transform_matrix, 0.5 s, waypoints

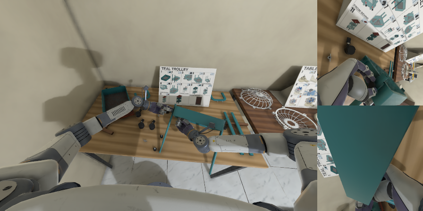R 524 -73 141, 64 72 25, 51 -16 -84, 0, tips 17 43 123, 16 54 126, 6 45 62, -10 43 56, -22 41 51. L 557 -37 146, -30 -95 0, -65 20 73, 15, tips 13 -25 125, 22 -53 123, 6 -57 124, -10 -43 56, -22 -42 51. Base. Head 5 49. Camera 128 6 679, 65 5 -76, 8 -100 0
right matrix: 0.569 0.510 0.645 0.524 -0.672 -0.164 0.723 -0.073 0.474 -0.844 0.250 0.141; gripper: 0.000; thumb: 0.017 0.043 0.123; index: 0.016 0.054 0.126; middle: 0.006 0.045 0.062; ring: -0.010 0.043 0.056; little: -0.022 0.041 0.051
left matrix: 0.700 -0.648 -0.302 0.557 -0.222 0.204 -0.953 -0.037 0.679 0.734 -0.001 0.146; gripper: 0.015; thumb: 0.013 -0.025 0.125; index: 0.022 -0.053 0.123; middle: 0.006 -0.057 0.124; ring: -0.010 -0.043 0.056; little: -0.022 -0.042 0.051
base: 0.000 0.000 0.000
head: 0.082 0.859

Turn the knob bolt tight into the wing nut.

right matrix: 0.549 0.561 0.620 0.523 -0.659 -0.166 0.734 -0.072 0.514 -0.811 0.279 0.140; thumb: 0.022 0.070 0.109; index: 0.025 0.016 0.103; little: -0.021 0.041 0.052
left matrix: 0.701 -0.649 -0.296 0.556 -0.219 0.198 -0.955 -0.035 0.679 0.734 -0.003 0.147; gripper: 0.000; thumb: 0.019 -0.050 0.118; index: 0.022 -0.051 0.123; ring: -0.010 -0.043 0.055
head: 0.083 0.859
